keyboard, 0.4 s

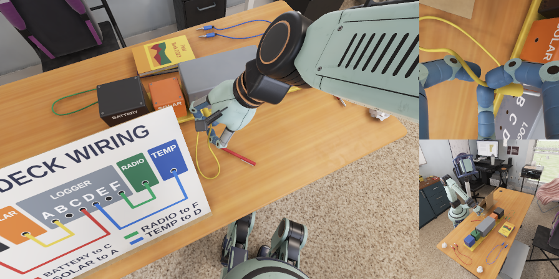R -5 408 216, -45 89 7, -17 -16 97, 7, tips 0 -18 133, 8 1 125, -9 1 126. Base. Head 17 66. Camera 524, 0 92 40, 100 0 0

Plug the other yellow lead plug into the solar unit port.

> a8 f42 w13 k1 x3
